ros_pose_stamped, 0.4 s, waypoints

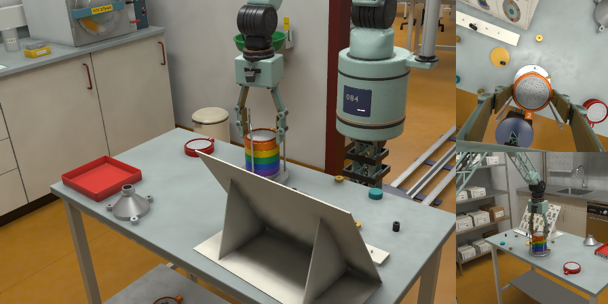R 820 43 154, 0 0 -100, 19 -98 0, 107. Base. Camera 1877 890 756, -66 -62 -44, -66 75 -6
pose: {position: {x: 0.8203, y: 0.0428, z: 0.1541}, orientation: {x: -0.995, y: -0.096, z: -0.001, w: 0.001}}
gripper: {position: 0.1072}
base: {forward: 0.0000, left: 0.0000, turn_left: 0.000}

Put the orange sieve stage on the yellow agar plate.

pose: {position: {x: 0.8201, y: 0.0427, z: 0.1519}, orientation: {x: -0.995, y: -0.096, z: -0.001, w: 0.001}}
gripper: {position: 0.1015}
